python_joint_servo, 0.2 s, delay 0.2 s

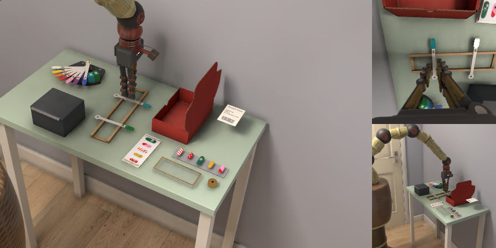R joints -1 42 28 66 0 42 -102, 727 16 55, 1 0 -100, -97 -23 -1, 16. Torso joints 260. Camera -262 -800 1043, 65 39 -66, 57 -82 8
arm.servo_j([-0.022, 0.740, 0.495, 1.155, 0.001, 0.735, -1.778])
arm.gripper.move(0.016)
torso.move(0.260)

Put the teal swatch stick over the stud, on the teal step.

arm.servo_j([-0.024, 0.780, 0.500, 1.133, -0.001, 0.716, -1.775])
